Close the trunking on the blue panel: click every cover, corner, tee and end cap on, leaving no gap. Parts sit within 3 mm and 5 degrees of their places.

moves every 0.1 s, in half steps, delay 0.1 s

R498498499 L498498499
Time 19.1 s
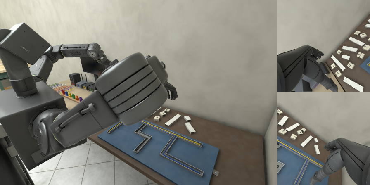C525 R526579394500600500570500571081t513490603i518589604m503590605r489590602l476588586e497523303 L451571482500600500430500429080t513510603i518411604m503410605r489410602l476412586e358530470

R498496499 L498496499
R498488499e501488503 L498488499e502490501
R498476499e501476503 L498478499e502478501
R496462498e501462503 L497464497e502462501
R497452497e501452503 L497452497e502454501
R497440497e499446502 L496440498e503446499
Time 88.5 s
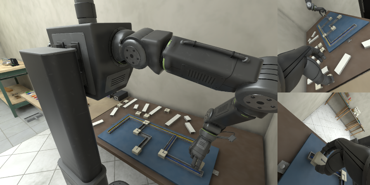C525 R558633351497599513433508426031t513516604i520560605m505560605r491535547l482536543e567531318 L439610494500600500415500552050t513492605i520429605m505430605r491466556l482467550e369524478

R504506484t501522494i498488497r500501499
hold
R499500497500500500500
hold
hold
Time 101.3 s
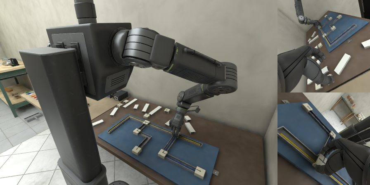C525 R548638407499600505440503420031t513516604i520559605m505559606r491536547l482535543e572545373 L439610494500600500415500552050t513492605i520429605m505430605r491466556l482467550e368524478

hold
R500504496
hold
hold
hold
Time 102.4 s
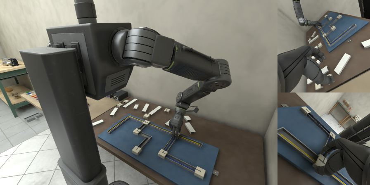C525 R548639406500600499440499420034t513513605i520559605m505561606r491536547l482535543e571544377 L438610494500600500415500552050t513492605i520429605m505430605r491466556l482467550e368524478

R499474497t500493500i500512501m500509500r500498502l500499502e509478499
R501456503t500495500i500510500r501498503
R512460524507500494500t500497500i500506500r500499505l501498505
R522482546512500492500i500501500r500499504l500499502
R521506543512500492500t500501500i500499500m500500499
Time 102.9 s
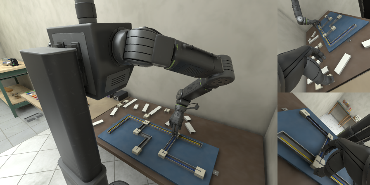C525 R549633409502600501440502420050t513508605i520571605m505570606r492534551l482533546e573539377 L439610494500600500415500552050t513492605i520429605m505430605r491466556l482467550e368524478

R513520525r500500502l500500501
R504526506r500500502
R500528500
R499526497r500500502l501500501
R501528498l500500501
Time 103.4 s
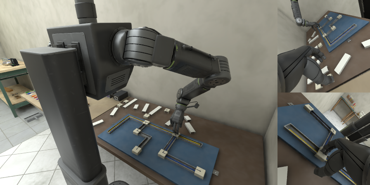C525 R551637414504600505440506420048t513509605i520570605m505569605r491534554l482533548e571542379 L439610494500600500415500552050t513492605i520429605m505430605r491466556l482467550e368524478

Rm500501501l500500501
Rl500500501
R503524499m500502502
Rl501500501
Ri499501502m499502502
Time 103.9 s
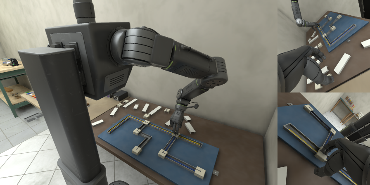C525 R551637413503600503441504420047t513509605i520569604m506568604r491534555l482533549e570543380 L438610494501600500415501552050t513492605i520429605m505430605r491466556l482467550e369524478

R501520498t500499500i499502502m499504503
R501502498
R498484504505504498500i499503501m499505502
R488476530504524500500e505486504
R475474561504546502500m500504501
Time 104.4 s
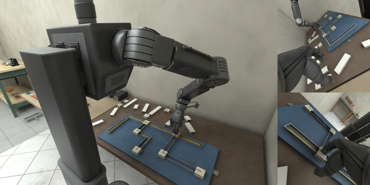C525 R551636414503600504440505420050t512508605i520571606m505572607r491534556l482533550e571542380 L439610495500600500415500552050t513492605i520429605m505430605r491466556l482467550e369524478

R463482589503564503500i500499499m501499499
R457490603503572503500m501498499
R456496610502576505500
R456500612500578504500m500499499e468524545
R456500612500578504500e467522547
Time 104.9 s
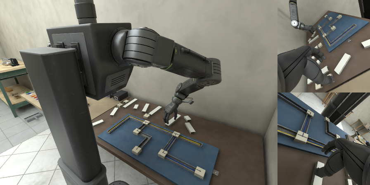C525 R543633434503600503410504457050t512508605i519570605m505571606r491534556l482533550e568544386 L438610495500600500415500552050t513492605i520429605m505430605r491466556l482467550e368524478

R456500612500578504500e466518544
R456498612501578503500e465518542
R456498612501578503500e463518541
R456498612501578503500e463516543
R456500610501578503500e459514546
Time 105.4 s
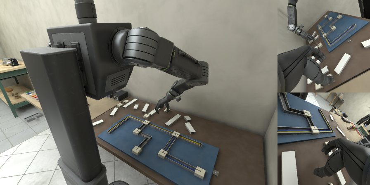C525 R534634458502600501401502512050t512508605i519570605m505571605r491534556l482533550e560548395 L438610494500600500415500552050t513492605i520429605m505430605r491466556l482467550e368524478

R459504604501574503500e457512547
R463510595501570503500e453512545
R470522572501558503500
R480528548502546501500
R490524524
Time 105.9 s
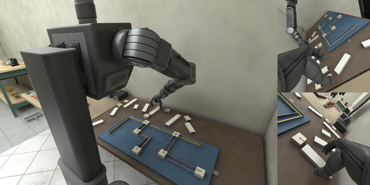C525 R525637479500600499421500561050t512508605i519570605m505571605r491534556l482533550e550552405 L438610495500600500415501552050t513492605i520429605m505430605r491466556l482467550e368524478

R497512507503512499500
hold
hold
R499500497500500500500
hold
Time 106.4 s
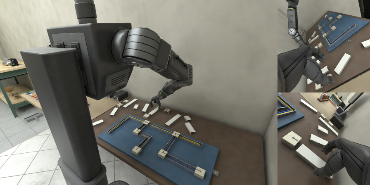C525 R525638480500600500424500565050t512508605i519570605m505571605r491534556l482533550e548553406 L439610494500600500415500552050t513492605i520429605m505430605r491466556l482467550e368524478

R499498497
R502500496t500502500i501497500m500497500
R502512496t500504500i501495500m500495500
R502526496i500495500
R500530496t500504500i500495500m500495500
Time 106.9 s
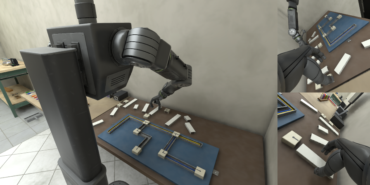C525 R525640480500600500424500565043t513511605i520566605m505567605r491534556l482533550e546555406 L439610494500600500415500552050t513492605i520429605m505430605r491466556l482467550e368524478

R500524496t500504500i500495500m500495500
R500514496t500504500i500495500m500495500
Rt500504500i500495500m500495500
Rt500505500i500495500m500495500
Rt500505500i500495500m500495500
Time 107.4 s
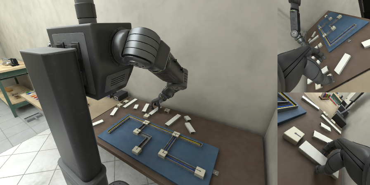C525 R525644480500600500424500565031t513516605i520559605m505560605r491534556l482533550e543557407 L439610495500600500415500552050t513492605i520429605m505430605r491466556l482467550e368524478

Rt500505500i500495500m500495500
Rt500501500i500497500m500495500
Rt500505499m500498499
Rt501514497i499495499m500496498r500500498l500500499
Rt502523493i499491497m500493496l500500498
R499498497t502524493i498490497m499490496r500500497
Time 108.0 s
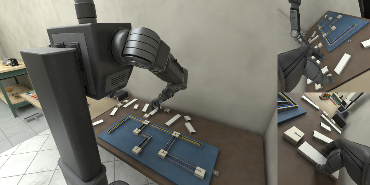C525 R525644480500600500424500565025t513519604i520556606m506557605r491534554l482533549e543557407 L439610495500600500415501552050t513492605i520429605m505430605r491466556l482467550e368524478

Rt502524493i498488496m499488496l501500498
R499496497t502523493r500500498l501500498
Rr500500498
Rm500489496r500500498l500500498
hold
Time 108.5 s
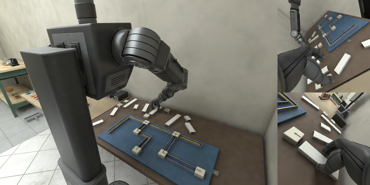C525 R525644480500600500424500565024t513520605i519556605m505556605r492534551l483533546e543557407 L439610495500600500415501552050t513492605i520429605m505430605r491466556l482467550e368524478

Rr500500498l500500498
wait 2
R501488498r500501498l500501499
R501478498
R501464498
R499454491
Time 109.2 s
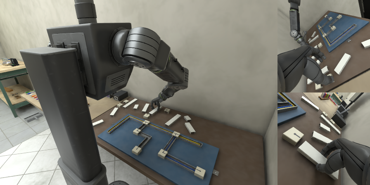C525 R525642481500600500424500565024t513520605i519556605m505556605r492534548l482534544e545556406 L439610495500600500415501552050t513492605i520429605m505430605r491466556l482467550e368524478

R502448468496500494500e559442488
R506448438491500490500e573420481
R511462396485500485500e577404476
R517476366482500482500e572406467
R519490345482502482500e567428448
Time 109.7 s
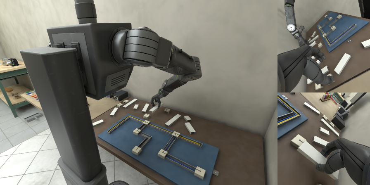C525 R526633473506600496425507565024t513520605i519556605m505556605r492534548l482534544e557543403 L439610495500600500415501552050t513492605i520429605m505430605r491466556l482467550e368524478

R519494341485506485500e565462417
R519498339488526493500e565500375
R520500342494550498500e558528336
R521502340501570503500
R522500342507578505500
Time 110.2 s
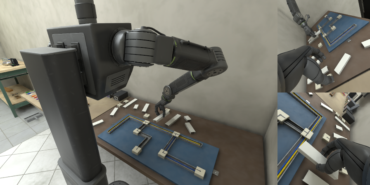C525 R531632440513598485434520573024t513520605i519556605m505556605r492534548l482534544e572536383 L439610495500600500415501552050t513492605i520429605m505430605r491466556l482467550e368524478

R525502341508582508500
R527502342508582508500
R525504341508582508500
R525506341507580505500
R524506339506580502500
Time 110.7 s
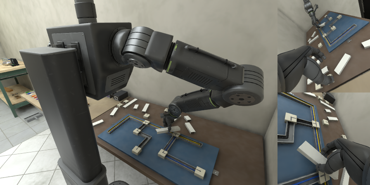C525 R536632407500599486485514598024t513520605i520556605m505556605r492534548l482534544e572541339 L439610494500600500415500552050t513492605i520429605m505430605r491466556l482467550e368524478

R523506341503580499500
R520504348499576497500
R518504362496570498500
R515508387494558498500
R511514416494546498500
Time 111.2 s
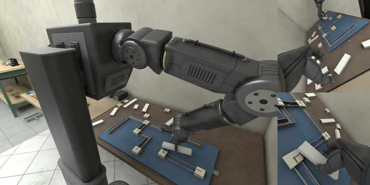C525 R541633372492599490545512589024t513520605i520556605m505556605r492534548l482534544e565530316 L439610494500600500415500552050t513492605i520429605m505430605r491466556l482467550e369524478

R506512448496528498500
hold
hold
hold
hold
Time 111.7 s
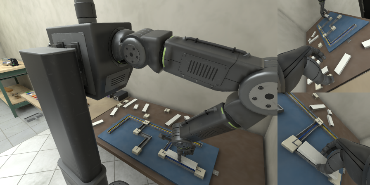C525 R542635364491599489559514580024t513520605i520556605m505556605r492534548l482534544e565530315 L439610494500600500415500552050t513492605i520429605m505430605r491466556l482467550e369524478

hold
hold
R498500499
R498502499
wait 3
R497506501492500494500
R497510503485500489500
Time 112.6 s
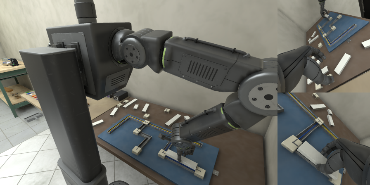C525 R542635364491599489559514580024t513520605i520556605m505556605r492534548l482534544e565530315 L439610494500600500415500552050t513492605i520429605m505430605r491466556l482467550e369524478

R493510506
R492506503
R495508502503500503500
R499512497507500509500
R499510491510500508500
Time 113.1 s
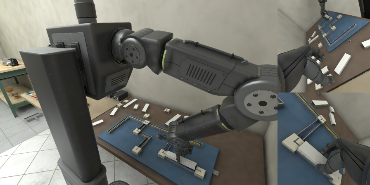C525 R541637365495599484559516579024t512520605i519556605m505556605r492534548l482534544e564534316 L439610494500600500415500552050t513492605i520429605m505430605r491466556l482467550e369524478

R496506488507500503500
R495502487514500493500
R495502491519500486500e497512501
R494504493519500486500
R497506497
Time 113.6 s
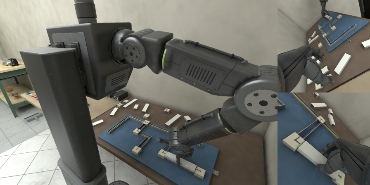C525 R541639363497600493559507580024t513520605i520556605m506556605r492534548l482534544e564535316 L439610494500600500415500552050t513492605i520429605m505430605r491466556l482467550e369524478

R499504497506500496500
hold
hold
R500500500i499488497m499488495r500501499l500501499
hold
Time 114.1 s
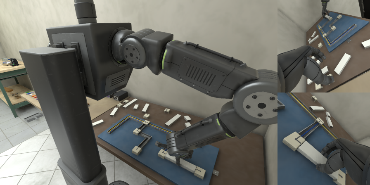C525 R541639363499600497559503580024t513520605i520556605m506556605r492534548l482534544e564536316 L439610494500600500415500552050t513492605i520429605m505430605r491466556l482467550e369524478

R500502500t502526491i499486496m499486494
R498508499t503533486i498483494m499483492r500501500
R498514499t504534486
R499518497t504536485i497481494m500481492
R501518498m500482492
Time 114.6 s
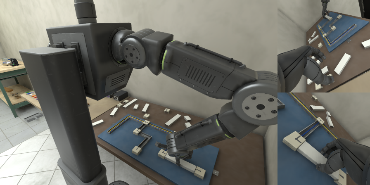C525 R541641363499600498559502580023t512520605i520556605m504556605r492536547l482535543e563537316 L439610494500600500415500552050t513492605i520429605m505430605r491466556l482467550e369524478

R499518497t504536484
R499520497i498483494
Ri498482493
hold
hold
